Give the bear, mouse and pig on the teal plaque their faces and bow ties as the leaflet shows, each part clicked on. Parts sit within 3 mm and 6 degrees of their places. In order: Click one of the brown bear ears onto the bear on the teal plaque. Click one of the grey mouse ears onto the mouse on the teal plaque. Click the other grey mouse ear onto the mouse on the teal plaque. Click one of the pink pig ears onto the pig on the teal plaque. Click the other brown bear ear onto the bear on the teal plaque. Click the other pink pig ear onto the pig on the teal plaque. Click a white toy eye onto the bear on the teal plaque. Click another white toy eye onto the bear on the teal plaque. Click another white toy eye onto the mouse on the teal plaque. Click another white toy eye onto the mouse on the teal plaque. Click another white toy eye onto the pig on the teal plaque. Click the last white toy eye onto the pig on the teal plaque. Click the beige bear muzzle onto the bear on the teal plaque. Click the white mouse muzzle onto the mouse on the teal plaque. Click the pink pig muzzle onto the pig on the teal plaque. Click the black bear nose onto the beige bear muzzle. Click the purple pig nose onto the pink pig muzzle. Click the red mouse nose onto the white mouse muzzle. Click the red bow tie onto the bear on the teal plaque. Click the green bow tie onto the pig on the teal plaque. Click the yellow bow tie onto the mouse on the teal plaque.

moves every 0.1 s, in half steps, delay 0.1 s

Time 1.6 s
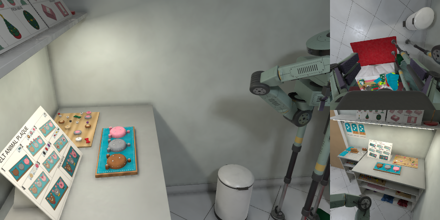C525 R671630500500600500503500600120e615612556

hold
R500496500
R500484500e500484500
R500466500e500466500
R502454499e502456499
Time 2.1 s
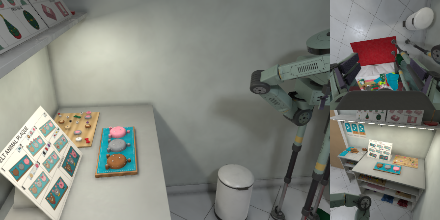C525 R670627500500600500503500600120e615611556

R500448500e504454500
R500454500e502458499
R500460500e500460500
R500460500e500460500
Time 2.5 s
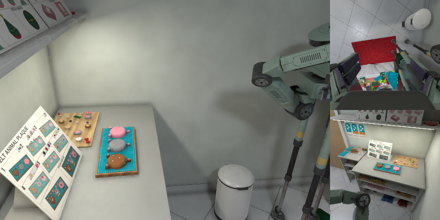C525 R671615500500600500503500600120e615599555

R500462500e500460500
R500462500e498460501
R500464500e496460502
R500476500e494468501
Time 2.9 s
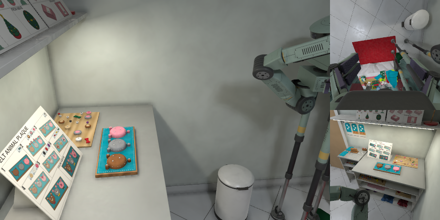C525 R671608500500600500503500600120e615592556

hold
hold
hold
hold
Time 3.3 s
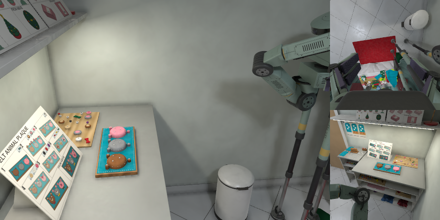C525 R670606500500600500503500600120e614588556

hold
hold
B501503498
B503507496
B506512493
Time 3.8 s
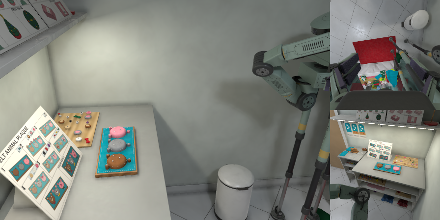C525 R670606499500600500504500600120e614588555

B508517491
B510521489
B512524487
B514527484
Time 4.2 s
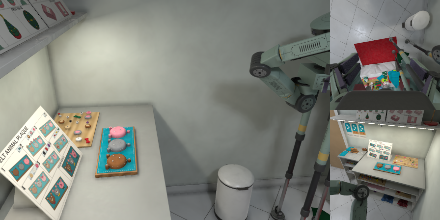C525 R664606494500600500506500600120e610588552

B515531483
B517535481
B518537479
B520539478
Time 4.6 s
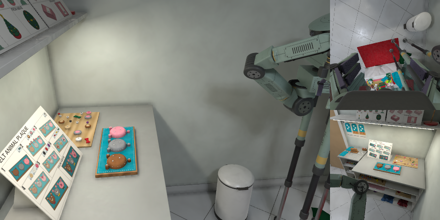C525 R650606483500600500513500599120e599588544

B520540477
B521542476
B521542476
B522543476
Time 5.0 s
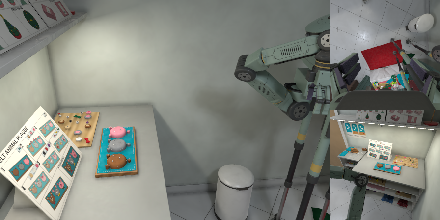C525 R635606473500600500519500598120e590588538

B522543476
B522544476
R500500500 B521542476
B520540477
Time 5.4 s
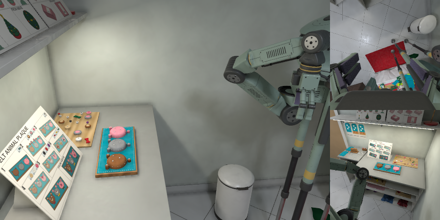C525 R617606463500600500526500597120e577588531

B519538479
B518536480
B516533481
B515530483
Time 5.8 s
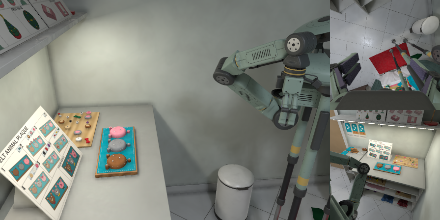C525 R601606455500600500532500595120e565588525

B513527485
B511523487
B509519489
B507515491
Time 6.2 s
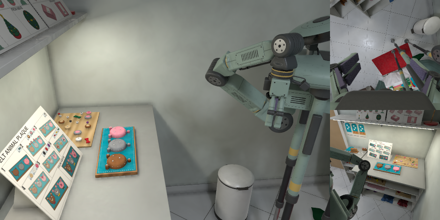C525 R589606450500600500537500593120e555588521

B505511494
B503507497
B503503499
B508504500
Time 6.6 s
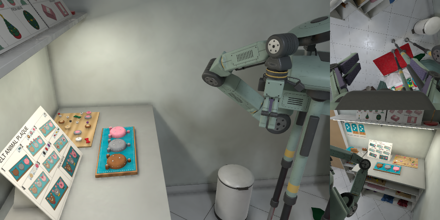C525 R586606448500600500538500593120e553588520

B518510500
B529517500
B539522501
B547527501
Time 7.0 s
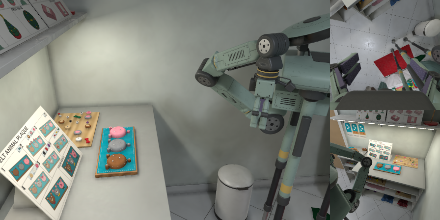C525 R576606447500600500538500593120e545588519

B552530501
B555531500
B555531501
B553530501
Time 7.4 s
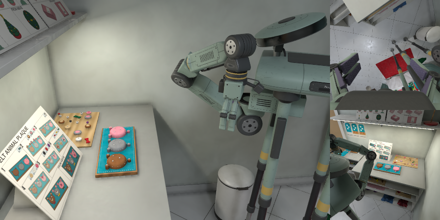C525 R550606444500600500538500593120e520588516

B548527501
B541523500
B532519500
B521512500
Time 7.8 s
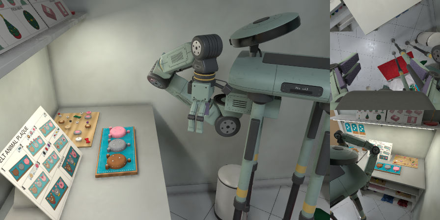C525 R527606440500600500537500593120e496588512

B511506501
hold
hold
hold
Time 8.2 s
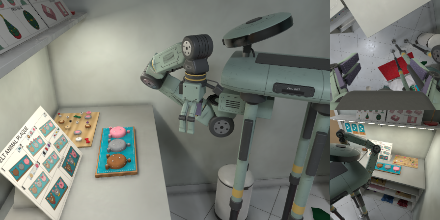C525 R523606440500600500537500593120e489588511

hold
hold
hold
hold
B505500498
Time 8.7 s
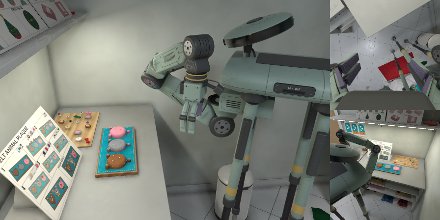C525 R523606440500600500537500593120e489588511

B516499492
B531498485
B545497479
B554497475
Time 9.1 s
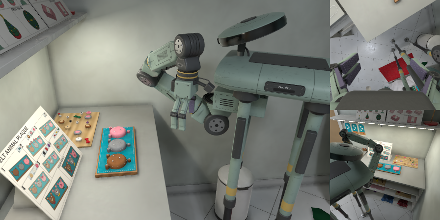C525 R514606446500600500540500592120e484588517

B559497472
B559496471
B557496473
B548497477
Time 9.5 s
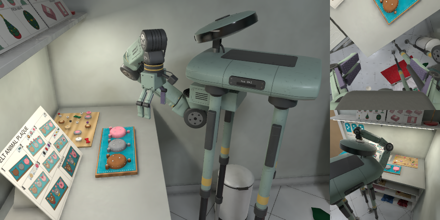C525 R487606466500600500548500588120e464588538

B537498482
B524499488
B510500495
hold
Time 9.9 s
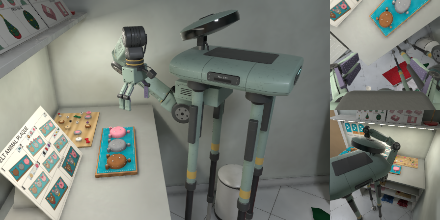C525 R472606479500600499552500586120e451588554

hold
hold
hold
hold
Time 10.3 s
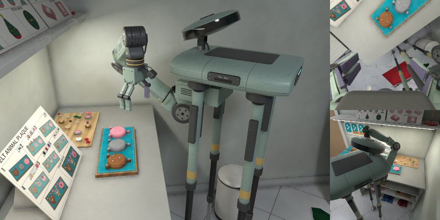C525 R473606478500600500552500586120e451588554

hold
R495504507
R487510515500500500460
R475518530500500500460
R464526545500500500460e493526553
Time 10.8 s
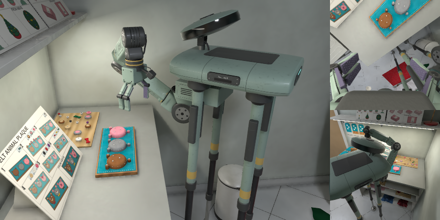C525 R471607481500600500552500586118e450591558

R451536560500500500460e496532573
R443542570500500500460e500538582
R440546577500500500460e504544585
R436548578500500500460e510546584
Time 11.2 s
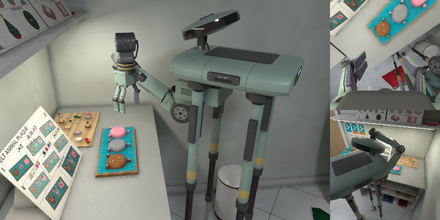C525 R462614492500600499552501586089e449597571

R436548578502500499464e520538581
R438546578e540520585
R438546578e555504584
R436548578e559502578
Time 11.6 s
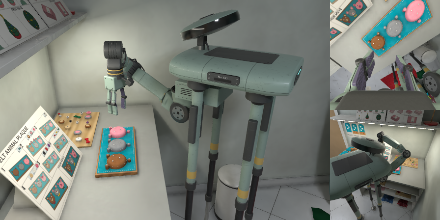C525 R448625509501600500552500586053e454605589

R434548579e551510566
R434548579e546514557
R436546578e543514550
R436548578e536518542
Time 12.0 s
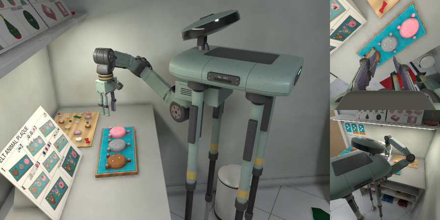C525 R434635526501600500552500586044e465607604

R436548578e537510535
R436546578e530514530
R435546581e518528527
R437548576e506538521
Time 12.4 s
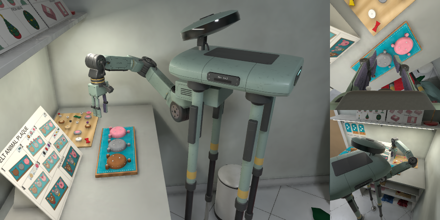C525 R420646544501600500552500586044e473610612

R435548577e512518516
R435548577e513502509
R436548578e506510508
R438550573
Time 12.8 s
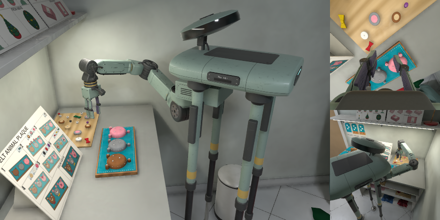C525 R406657561501600500552500586044e475615616

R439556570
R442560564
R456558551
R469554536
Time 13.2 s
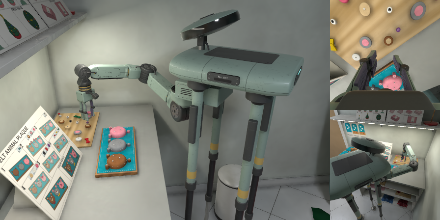C525 R393668577501600500552500586044e473622617

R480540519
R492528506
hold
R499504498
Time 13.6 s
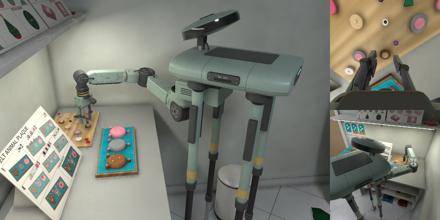C525 R389678582501600500552500586044e472627617

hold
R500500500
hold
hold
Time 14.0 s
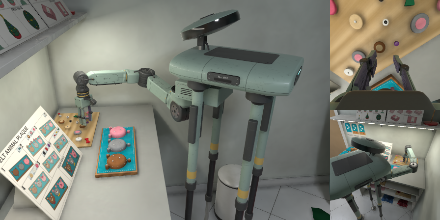C525 R389678582500600500552500586044e472627617

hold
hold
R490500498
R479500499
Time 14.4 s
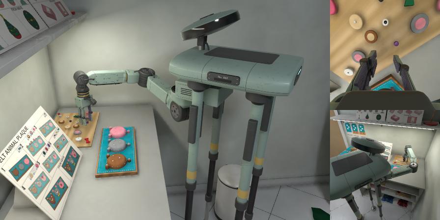C525 R389678582500600500552500586044e472627617

R470500499500492500500
R463500498500484500500
R458500496500476500500
R456500497501470502500
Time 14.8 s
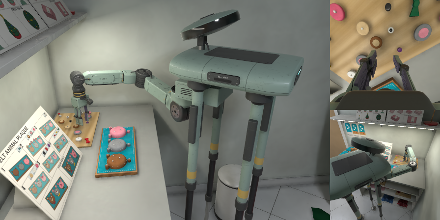C525 R382678582501600500544500590044e465627612

R459500498501470502500
R466500499501476502500
R478502500500484500500
R487500500500490500500
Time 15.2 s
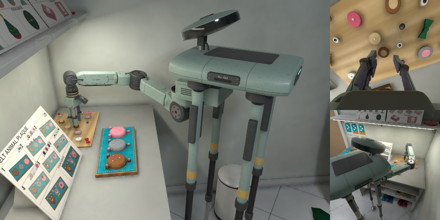C525 R374678582500600500527500596044e460628607

R494500501
hold
hold
hold
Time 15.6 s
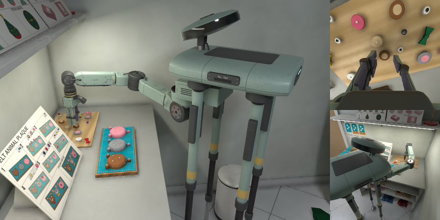C525 R372678582500600500523500597044e459628606

R499510498498494501500
R501520497498488501500
R502528499500490500500
R500528500500492500500
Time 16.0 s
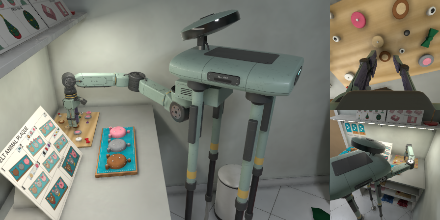C525 R373682581500600500517500599044e459630607

R500520500
R500514500500498500500
R500506500
R500502500
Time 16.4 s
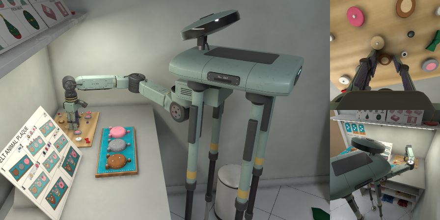C525 R373685581500600500515500599044e459632607

R500500500501500502479
hold
R500500500500500500500
hold
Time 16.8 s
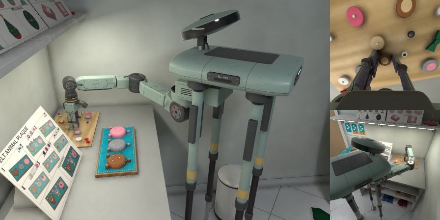C525 R373685581499600500515500599035e459632607

hold
hold
hold
hold
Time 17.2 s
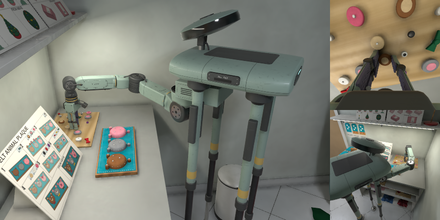C525 R373685581500600500515500599032e459632607

hold
hold
R500490500
R500476500
R503456496
